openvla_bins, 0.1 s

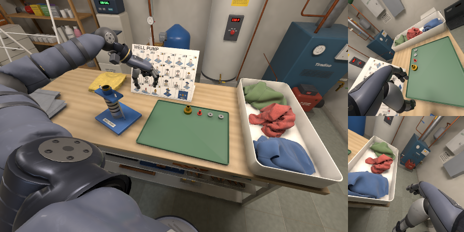R 537 133 301, 0 68 73, 59 -59 55, 96, tips 15 -12 123, 21 106 124, 4 106 125, -13 107 122, -28 104 102. L -124 -140 621, 1 68 73, -96 21 -18, 56, tips 15 -11 124, 24 -81 125, 6 -82 126, -10 -40 66, -22 -40 58. Base. Head 36 47. Camera 585, 0 -68 -73

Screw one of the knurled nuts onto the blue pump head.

128 128 128 128 128 128 255 128 128 128 128 128 128 128 128 128 128 128 128 128 128 128 146 131 132 128 119 120 149 128 128 128 128 128 128 128 128 128 128 128 128 128 128 128 128 128 128 128 128
